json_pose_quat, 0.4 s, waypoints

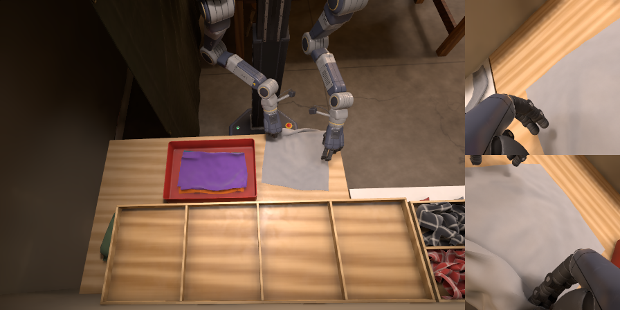R 276 5 25, -10 -3 -99, 96 24 -11, 0, tips 13 37 124, 23 48 125, 6 50 127, -10 43 56, -22 42 51. L 386 219 45, 2 0 -100, -99 13 -2, 60, tips 15 -9 125, 24 -84 126, 6 -84 126, -10 -41 66, -21 -39 59. Base. Camera 884 -131 1134, -41 -5 -91, 1 100 -6
{"right": {"position": [0.276, 0.005, 0.025], "rotation": [0.033, -0.615, -0.787, 0.043], "gripper": 0.000, "thumb": [0.013, 0.037, 0.124], "index": [0.023, 0.048, 0.125], "middle": [0.006, 0.050, 0.127], "ring": [-0.010, 0.043, 0.056], "little": [-0.022, 0.042, 0.051]}, "left": {"position": [0.386, 0.219, 0.045], "rotation": [0.007, -0.660, 0.751, -0.008], "gripper": 0.060, "thumb": [0.015, -0.009, 0.125], "index": [0.024, -0.084, 0.126], "middle": [0.006, -0.084, 0.126], "ring": [-0.010, -0.041, 0.066], "little": [-0.021, -0.039, 0.059]}, "base": [0.000, 0.000, 0.000]}

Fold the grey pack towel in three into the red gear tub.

{"right": {"thumb": [0.021, 0.081, 0.098], "index": [0.017, 0.029, 0.114], "middle": [0.003, 0.027, 0.111], "little": [-0.021, 0.042, 0.051]}, "left": {"position": [0.388, 0.218, 0.043], "rotation": [0.009, -0.660, 0.751, -0.009], "thumb": [0.015, -0.010, 0.125], "index": [0.024, -0.084, 0.125], "ring": [-0.010, -0.041, 0.065]}}
